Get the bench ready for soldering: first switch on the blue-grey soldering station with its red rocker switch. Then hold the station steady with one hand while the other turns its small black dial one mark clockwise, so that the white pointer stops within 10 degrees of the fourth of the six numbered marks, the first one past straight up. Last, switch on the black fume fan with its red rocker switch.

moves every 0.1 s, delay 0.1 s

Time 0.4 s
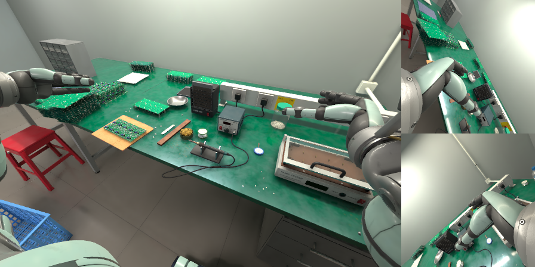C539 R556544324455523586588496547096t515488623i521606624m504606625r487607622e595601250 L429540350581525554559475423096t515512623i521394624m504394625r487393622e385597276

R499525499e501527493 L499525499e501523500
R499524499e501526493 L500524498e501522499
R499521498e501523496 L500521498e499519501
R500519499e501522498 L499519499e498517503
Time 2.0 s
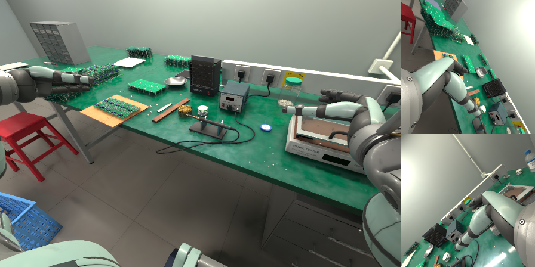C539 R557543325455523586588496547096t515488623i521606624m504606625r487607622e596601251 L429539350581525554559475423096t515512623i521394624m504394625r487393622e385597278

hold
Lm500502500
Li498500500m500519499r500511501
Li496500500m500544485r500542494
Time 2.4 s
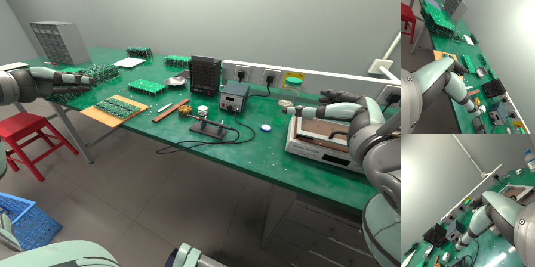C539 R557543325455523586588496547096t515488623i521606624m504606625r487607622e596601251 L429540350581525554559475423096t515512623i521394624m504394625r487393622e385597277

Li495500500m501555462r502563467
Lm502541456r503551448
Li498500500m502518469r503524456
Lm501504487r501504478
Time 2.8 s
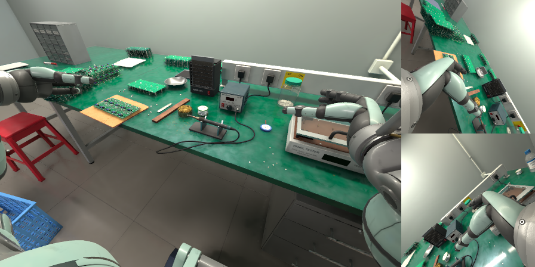C539 R557543325455523586588496547096t515488623i521606624m504606625r487607622e596601251 L429540350581525554559475423072t515512623i516396624m505455585r490460581e385597277

Lm500501494r500500492
Li499500500m500500495r500499496
R499498503500499498500 L500500501499500499500t500497501i500504501
R498495510501498496500 L501501504498501498500t500493501i500507501
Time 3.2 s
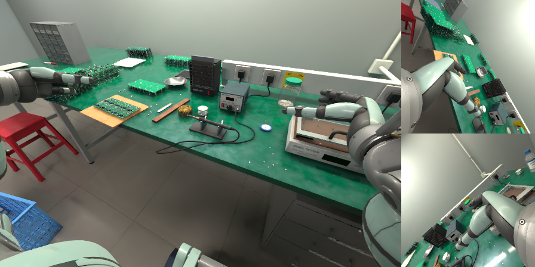C539 R557543325455523586588496547096t515488623i521606624m504606625r487607622e596601251 L429540350581525554559475423072t515512623i515395624m506457575r490460567e385597277

R498492518501496494500 L503503508497501498500t500490501i500509501
R497491523501494492500 L506506511496501497500t500489500i500510500
R497490527501493489500 L510509514494501496500t500490500i500510500
R496489531502492487500e512482507 L512510515494501495500t500490500i500510500
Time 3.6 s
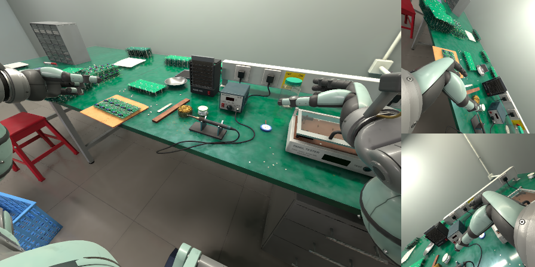C539 R556540333452527583584486553096t515488623i521606624m504606625r487607622e597598253 L432542354582524551557468424053t515500624i515407625m506456574r490460567e384596279

R495488533502491486500 L515511517493500495500t500489500i500510500
R495489532502490485500 L519513519493500495500t500488500i500511500
R495489530502489484500 L522513519493501495500t500488500i500511500
R495490529502489484500 L525514519492501495500t500491500i500505500
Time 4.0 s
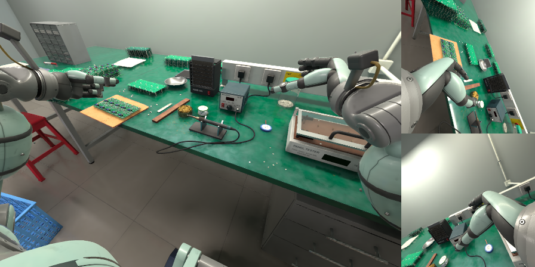C539 R554536347448536577571468563096t515488623i521606624m504606625r487607622e602589257 L439547362584524548553456428033t515487624i515421625m506456574r490460567e384593282

R495491528502490484500 L526513518492501496500t500498500i500504500
R494493527502490484500 L528512517493501497500t500498500
R494494525502490484500 L529511515494500498500t500499500i500503500r500500499
R495496524502490484500 L529511514494500499500t501491499i501510499m500500498r500500498
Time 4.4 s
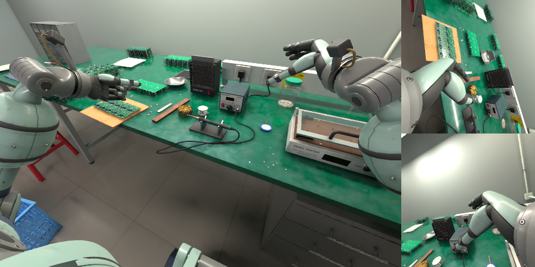C539 R552534360446547570551453572096t515488623i521606624m504606625r487607622e606579261 L452553370586524544550446432025t515481624i515426625m506456574r490460567e384589288

R495497523502490484500 L530510513494501499500t500499500i500501500m500500501r499500500
R495498523502489484500 L531509512494501500500t500495499i500505499m501500500r500500499
R495499522502489484500 L532509510495500501500t499503500i499496500m500500501r500500501
R497500521502490485500 L533508509495500502500
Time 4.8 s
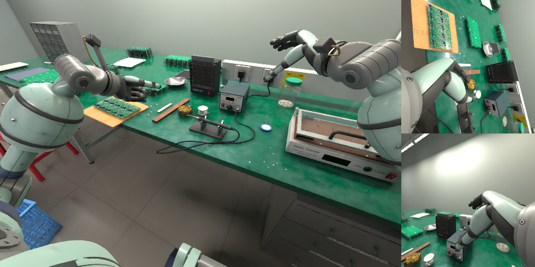C539 R551533369448557563530443576096t515488623i521606624m504606625r487607622e608568265 L464558375587527541549440437019t516477624i516430625m506457574r490460566e386582297

R497501520502490485500 L534508508495500502500
R497502520502490484500 L534507507496500502500i500498501
R497503520502490484500 L535507505497500503500
R497505519502490484500 L535506504498500504500
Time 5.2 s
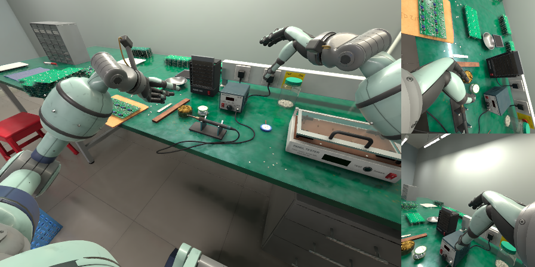C539 R550535379454568557501437577096t515488623i521606624m504606625r487607622e607557269 L480562379586534539552437441023t515479624i515427625m506457574r490460566e396581309

R497507519502490484500 L536506504498499505500
R497508519502490484500 L536506503499498506500
R497511518502490484500 L536505502500498507500
R495514516502490484500 L536505502501498507500
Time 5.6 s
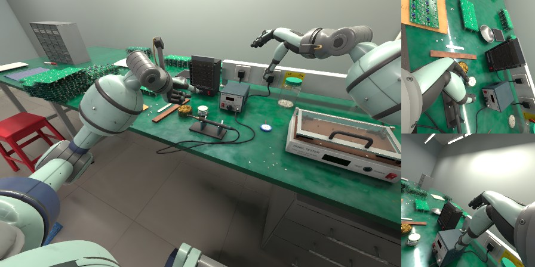C539 R550538388463577552475438574096t515488623i521606624m504606625r487607622e602549274 L496565381582542540558441444023t515479624i515426626m506457574r490460566e411581318

R495516515502490484500 L536504502502497508500
R494519513502490484500 L536505503503496509500
R495522510502490484500 L533506504505496509500e536494512
R497525509502490484500 L529507506506496509500
